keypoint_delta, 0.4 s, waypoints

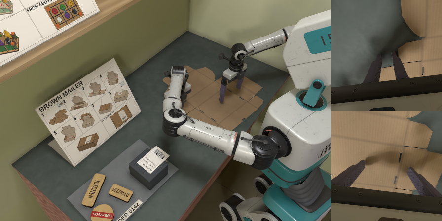R 328 1096 1134, 0 100 1, 73 0 68, 128. L 50 1114 1008, 0 100 0, 74 0 68, 30. Base. Camera 1130, 0 74 68, 100 0 0

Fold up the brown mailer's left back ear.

R497529491501499497501502497 L507503506498500499498499500 B500500500
